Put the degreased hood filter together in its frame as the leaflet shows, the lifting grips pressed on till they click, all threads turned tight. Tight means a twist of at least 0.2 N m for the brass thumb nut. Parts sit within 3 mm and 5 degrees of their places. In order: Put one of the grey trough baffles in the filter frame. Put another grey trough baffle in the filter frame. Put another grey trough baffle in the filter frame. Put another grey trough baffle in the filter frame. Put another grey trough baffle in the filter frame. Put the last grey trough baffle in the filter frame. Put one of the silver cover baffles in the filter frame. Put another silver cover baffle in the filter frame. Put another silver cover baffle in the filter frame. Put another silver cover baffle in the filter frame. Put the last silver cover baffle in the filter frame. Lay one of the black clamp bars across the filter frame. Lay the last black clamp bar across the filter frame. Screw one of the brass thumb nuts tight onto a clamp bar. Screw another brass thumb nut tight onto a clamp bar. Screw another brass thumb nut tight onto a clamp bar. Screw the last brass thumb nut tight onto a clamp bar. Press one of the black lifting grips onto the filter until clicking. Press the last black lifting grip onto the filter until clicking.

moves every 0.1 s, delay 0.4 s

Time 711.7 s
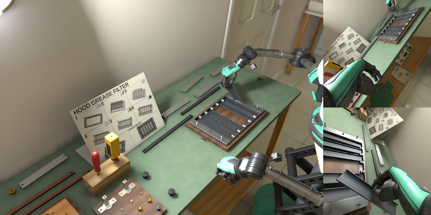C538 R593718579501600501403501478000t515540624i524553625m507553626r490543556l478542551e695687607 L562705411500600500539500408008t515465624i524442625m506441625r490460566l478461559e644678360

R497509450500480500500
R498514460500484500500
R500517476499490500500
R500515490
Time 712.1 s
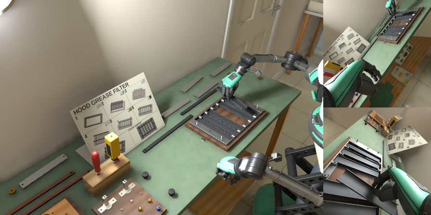C538 R592719555502600502415503447000t515540624i524553625m507553626r490543556l478542551e683690605 L562705411500600500539500408008t515465624i524442625m506441625r490460566l478461559e644678360

R500509499
R500503500500500500500
Rt499508497
hold
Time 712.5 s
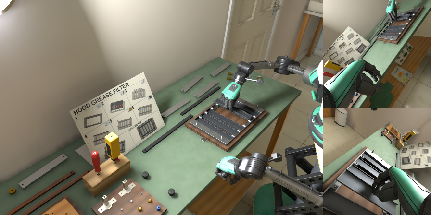C538 R591725539502600503430504428000t515540624i524553625m507553626r490543556l478542551e673695601 L562705411500600500539500408008t515465624i524442625m506441625r490460566l478461559e644678360

hold
R501500501
R501503501501500501500
R500505501501499501500
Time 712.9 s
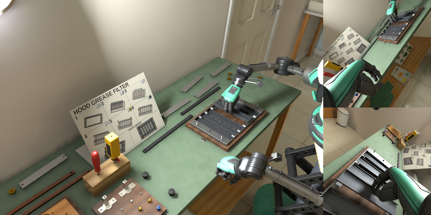C538 R591727538502600502431503428000t515540624i524553625m507553626r490543556l478542551e674696601 L562705411500600500539500408008t515465624i524442625m506441625r490460566l478461559e644678360

R500505500
R500505500
R501505500
R501505500
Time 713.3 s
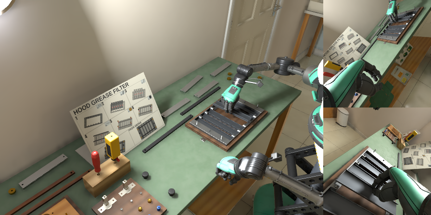C538 R591727538502600503431503428000t514540624i524553625m507553626r490543556l478542551e674696601 L562705411500600500539500408008t515465624i524442625m506441625r490460566l478461559e644678360

R501504500
R500505500
R500505500
R500505500
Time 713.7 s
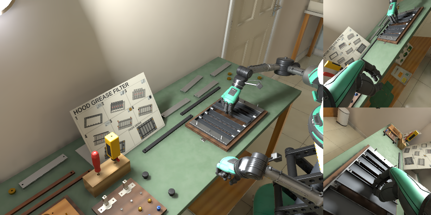C538 R591730539501600503431503427000t514540624i524553625m507553626r490543556l478542551e674697601 L562705411500600500539500408008t515465624i524442625m506441625r490460566l478461559e644678360

R500504500
R500505500
R500505500
R501505500
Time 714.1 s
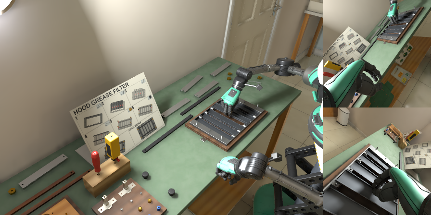C538 R591732539501600503431503427000t514540624i524553625m507553626r490543556l478542551e675698601 L562705411500600500539500408008t515465624i524442625m506441625r490460566l478461559e644678360

R501504500
R500503500
R500499500
hold
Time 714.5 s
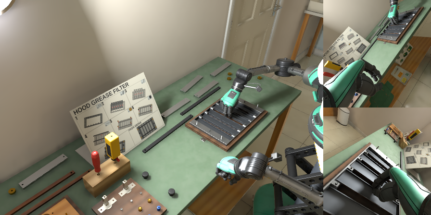C538 R591734539501600503431503427000t514540624i524553625m507553626r490543556l478542551e675699600 L562705411500600500539500408008t515465624i524442625m506441625r490460566l478461559e644678360

hold
hold
hold
hold
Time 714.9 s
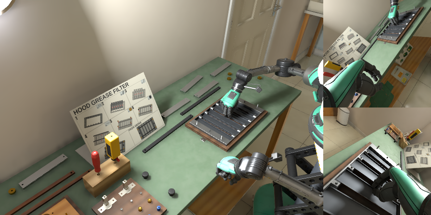C538 R591735539501600503431503427000t514540624i524553625m507552625r490543556l478542551e675699600 L562705411500600500539500408008t515465624i524442625m506441625r490460566l478461559e644678360

Rt501506498i499498499m500498499
Rt500502500i500499500m500499500
Rt500499500i500501500m500501500
Rt500499500i500501500m500502500
Rt500498500i500502500m500502500
Rt500498500i500503500m500503500
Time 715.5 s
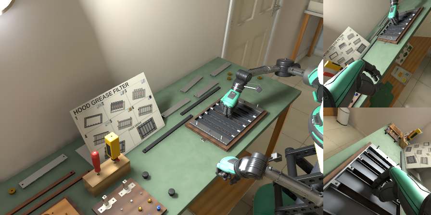C538 R591735539501600503431503427000t515539624i523553625m507553626r490543556l478542551e675699600 L562705411500600500539500408008t515465624i524442625m506441625r490460566l478461559e644678360

Rm500504500
hold
Rm500504501
hold
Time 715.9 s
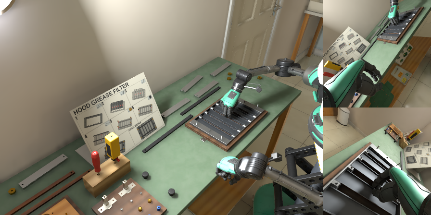C538 R591735539501600503431503427003t514537624i524555625m507554625r490543556l478542551e675699601 L562705411500600500539500408008t515465624i524442625m506441625r490460566l478461559e644678360

hold
Rm500504502
R499499500
R499493500
R499484502500502500500m501504502
R497472510500507501500i500501500m500502500r500499501l500499501
R494466523500514501500m500500499r500498504
R489471539499524501500t500499500m500499499l500499504
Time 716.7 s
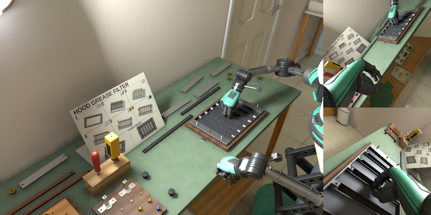C538 R591734539501600503431503427006t514536624i524557625m506557625r490543556l478542551e675699601 L562705411500600500539500408008t515465624i524442625m506441625r490460566l478461559e644678360

R485483551499532501500r500499507
R483492557499535501500m500499500l501499506
R484497557500535502500r500500504l501499504
R484500557500536502500r500500502l500500502
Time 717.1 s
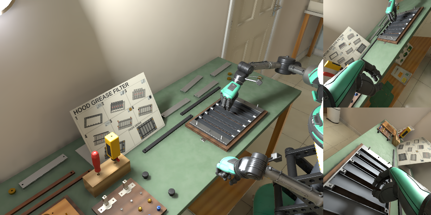C538 R589723545500600503422502437008t514536624i524558625m507560626r490541559l478541552e676695602 L562705411500600500539500408008t515465624i524442625m506441625r490460566l478461559e644678360

R484500557500536502500l500500502
R483500557501536502500e497496500
R483501557501536502500e491497498
R483504556501536502500e487501496
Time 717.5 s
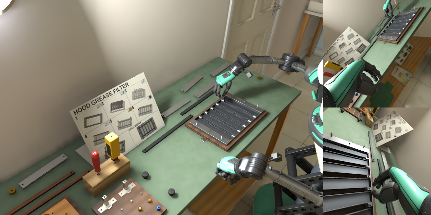C538 R582720567500600501402500481009t514535624i524558625m507559626r490540565l479539558e681692604 L562705411500600500539500408008t515465624i524442625m506441625r490460566l478461559e644678360

R485508554502535502500e485502495
R487518546502530501500
R490526535502523501500
R494527519502513501500
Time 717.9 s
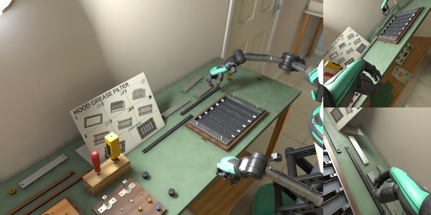C538 R575720590498600501405498532009t514535624i524558625m507559626r490540566l478539559e681691604 L562705411500600500539500408008t515465624i524442625m506441625r490460566l478461559e644678360

R498520506
R500511499
hold
R500500500500500500500
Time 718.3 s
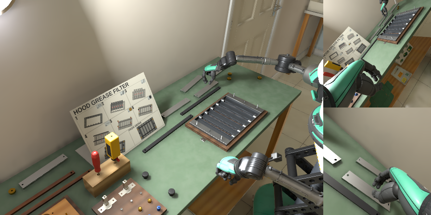C538 R570728607497600503424496565009t514535624i524558625m507559626r490540566l478539559e675693602 L562705411500600500539500408008t515465624i524442625m506441625r490460566l478461559e644678360

hold
Ri500501500
Rt501494500i500506500m500506500
Rt501488500i500512500m500511500
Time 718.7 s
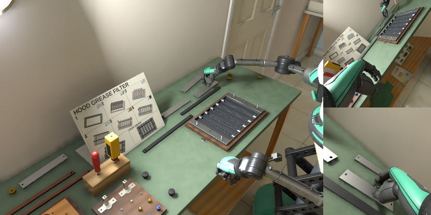C538 R570731608496600504425494566009t514535624i524558625m507559626r490540566l478539559e675695601 L562705411500600500539500408008t515465624i524442625m506441625r490460566l478461559e644678360

Rt500484500i500516500m500515500
Rt500487500i500513500m500513500
Ri500507500
hold
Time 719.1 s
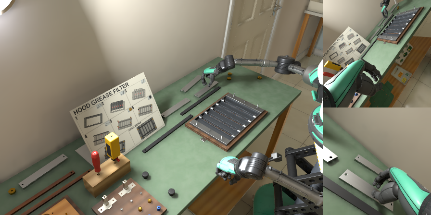C538 R570731608496600504425495566015t515532624i524562625m507562626r490540566l478539559e675695601 L562705411500600500539500408008t515465624i524442625m506441625r490460566l478461559e644678360

hold
hold
R500501500
R500502500
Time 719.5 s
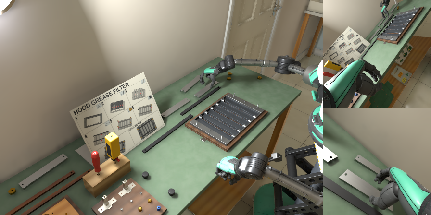C538 R570731608496600504425495566045t515517624i524577625m507577626r490540566l478539559e675695601 L562705411500600500539500408008t515465624i524442625m506441625r490460566l478461559e644678360

R500503500
R500504500
R500504500
R500505500
R500505500
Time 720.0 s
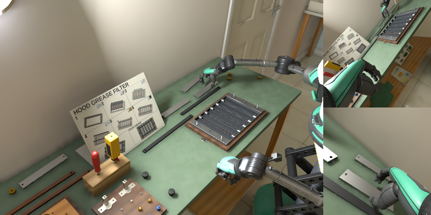C538 R569732608496600504425495566046t515517624i524577625m507577626r490540566l478539559e675695601 L562705411500600500539500408008t515465624i524442625m506441625r490460566l478461559e644678360

R500506500
R500505500
R501505500
R501505500
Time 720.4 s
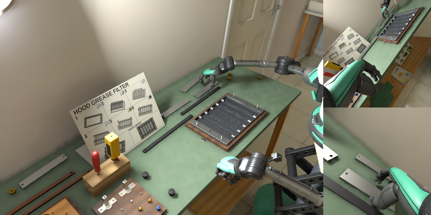C538 R569734608496600504425495566046t515517624i524577625m507577626r490540566l478539559e675695601 L562705411500600500539500408008t515465624i524442625m506441625r490460566l478461559e644678360

R500505500
R500506500
R500506500
R501506501
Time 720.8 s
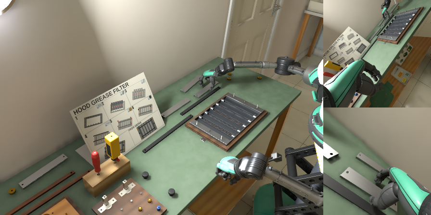C538 R569736608496600504425495566046t515517624i524577625m507577626r490540566l478539559e675696601 L562705411500600500539500408008t515465624i524442625m506441625r490460566l478461559e644678360

R500500500
hold
hold
hold
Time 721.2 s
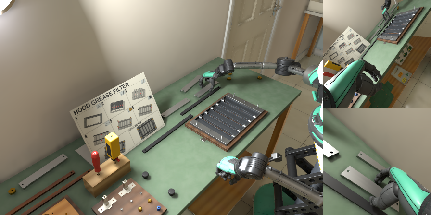C538 R569738608496600504425494566046t515517624i524577625m507577626r490540566l478539559e675697601 L562705411500600500539500408008t515465624i524442625m506441625r490460566l478461559e644678360

hold
hold
R501500501t500505500i500496500m500495500
Rt500510500i500491500m500490500
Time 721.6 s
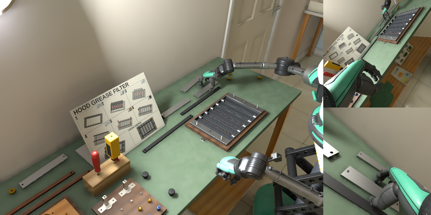C538 R569738608496600504425495566046t515517624i524577625m507577626r490540566l478539559e675697601 L562705411500600500539500408008t515465624i524442625m506441625r490460566l478461559e644678360

Rt500503500i500499500m500499500
Rt500507499i500498500m499498499r500500499l501500499
Rt500510498i499496499m499496498r500500497l501500497
Rt500510498
Ri500495499m500495499r500500497l501500497
Rt501509498r500500497
